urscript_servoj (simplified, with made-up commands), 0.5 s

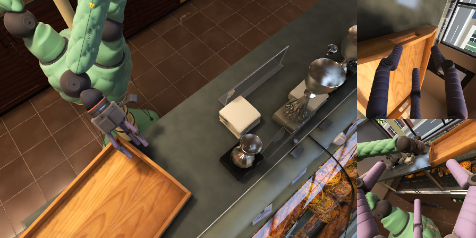R joints 14 -21 20 120 72 75 65, 385 -91 271, 29 95 -7, 95 -30 -12, 102. L joints -2 -8 29 104 -84 56 51, 522 382 110, 44 62 -65, -17 77 62, 55. Torso joints 480. Camera 758 556 799, -44 -8 -90, -9 99 -4
right: servoj([0.2379, -0.3732, 0.3557, 2.0914, 1.2492, 1.3081, 1.1341])
right: rq_move(0)
left: servoj([-0.0343, -0.1352, 0.5009, 1.8217, -1.4718, 0.9713, 0.8956])
left: rq_move(119)
set_torso([0.480])

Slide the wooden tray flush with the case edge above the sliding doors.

right: servoj([0.2381, -0.3727, 0.3555, 2.0908, 1.2487, 1.3091, 1.1342])
left: servoj([-0.0424, -0.0967, 0.5024, 1.8030, -1.4833, 1.0056, 0.8545])
